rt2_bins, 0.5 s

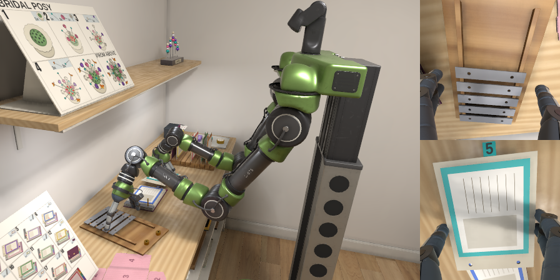R 615 -172 39, -1 0 -100, -99 16 1, 126, tips 0 -72 145, 12 72 146, -12 72 147. L 633 198 57, 7 -2 -100, 26 96 0, 126, tips 0 79 144, 12 -78 145, -12 -78 144. Base. Camera 155 1094 760, 17 -92 -36, -98 -20 6

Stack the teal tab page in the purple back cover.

0 135 166 145 117 127 144 28 128 128 128 128 128 128 128 128 128 128 128 128 128 128 128 0 128 128 128 128 128 128 128 128 128 128 128 128
